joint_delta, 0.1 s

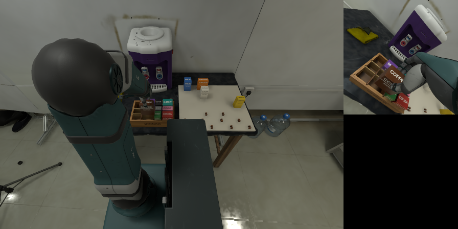R joints 90 4 135 4 0, 75 -435 956, 0 0 -100, 0 -100 0, 39, tips 16 19 125, 24 73 126, 6 73 125. Torso joints 588. Base. Head -90 52. Camera -59 98 1533, 0 -61 -79, -100 0 0

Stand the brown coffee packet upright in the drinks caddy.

R501499500501500485t500505499i500498499m500497499 B508500500 E501500
